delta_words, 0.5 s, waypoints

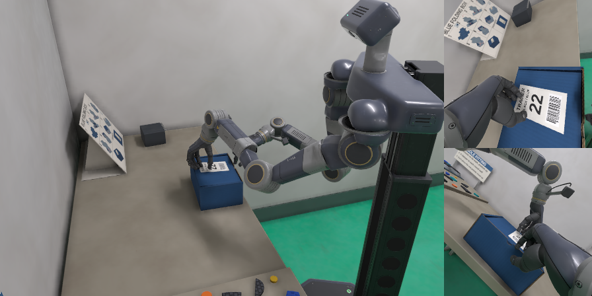R 53 733 1293, -51 81 -30, -66 -59 -46, 6, tips 15 32 125, 15 62 125, 7 43 74, -10 40 66, -21 39 59. L -84 715 1242, 14 99 -8, 82 -17 -55, 32, tips 15 -24 125, 21 -70 126, 3 -70 126, -12 -70 122, -27 -73 109. Base. Camera 816, -1 46 89, 100 2 0

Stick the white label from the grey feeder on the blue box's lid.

R left 6 down 19 away 3 tipnear 1 ccw 10 tipright 2t499500500i500499500m500500500r500500500l500500499 L right 8 down 6 near 1 tipnear 1 tipright 1 open 7t500500500i500491501m501496501l500500500 B500500500
